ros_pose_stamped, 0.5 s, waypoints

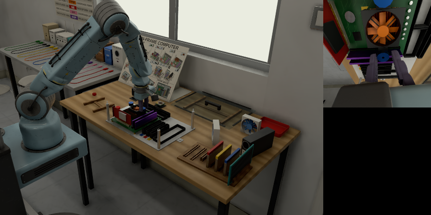R 483 -109 82, 0 0 -100, 99 15 0, 28. Base. Camera -375 -1028 742, 65 60 -46, 68 -73 0
pose: {position: {x: 0.4826, y: -0.1092, z: 0.0822}, orientation: {x: 0.653, y: 0.757, z: 0.000, w: 0.001}}
gripper: {position: 0.0276}
base: {forward: 0.0000, left: 0.0000, turn_left: 0.000}

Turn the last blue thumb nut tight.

pose: {position: {x: 0.4866, y: -0.0992, z: 0.0820}, orientation: {x: 0.936, y: 0.352, z: -0.001, w: -0.001}}
gripper: {position: 0.0189}
base: {forward: 0.0000, left: 0.0001, turn_left: 0.000}
